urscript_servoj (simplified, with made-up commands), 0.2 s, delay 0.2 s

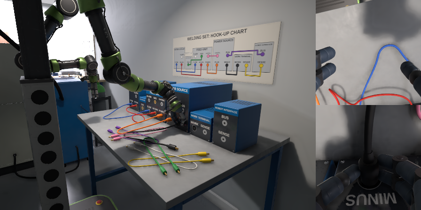R joints -11 13 66 -44 -73 -64, 591 -203 858, 31 2 -95, -5 100 0, 20, tips 0 -18 144, 12 20 147, -12 19 147. L joints 3 -43 138 -37 -79 -107, 229 291 1004, 5 -2 -100, 29 96 0, 84, tips 0 51 145, 12 -50 146, -12 -50 147. Torso joints 794. Base. Camera -149 -1044 1230, 55 80 -22, 82 -57 0
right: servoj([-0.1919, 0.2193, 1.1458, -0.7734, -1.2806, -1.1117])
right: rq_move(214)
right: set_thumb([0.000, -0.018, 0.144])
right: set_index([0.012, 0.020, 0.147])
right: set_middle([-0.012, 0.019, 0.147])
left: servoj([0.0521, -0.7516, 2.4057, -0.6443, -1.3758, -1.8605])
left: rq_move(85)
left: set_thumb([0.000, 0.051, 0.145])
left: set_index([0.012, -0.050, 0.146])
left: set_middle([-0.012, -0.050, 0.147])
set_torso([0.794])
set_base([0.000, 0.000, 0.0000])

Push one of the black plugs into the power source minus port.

right: servoj([-0.1919, 0.2179, 1.1465, -0.7731, -1.2818, -1.1136])
right: rq_move(183)
right: set_thumb([0.000, -0.028, 0.145])
right: set_index([0.012, 0.029, 0.147])
right: set_middle([-0.012, 0.028, 0.147])
left: servoj([0.0519, -0.7496, 2.4044, -0.6442, -1.3771, -1.8612])
left: rq_move(83)
left: set_thumb([0.000, 0.052, 0.145])
left: set_middle([-0.012, -0.051, 0.147])
set_base([0.000, 0.000, -0.0002])
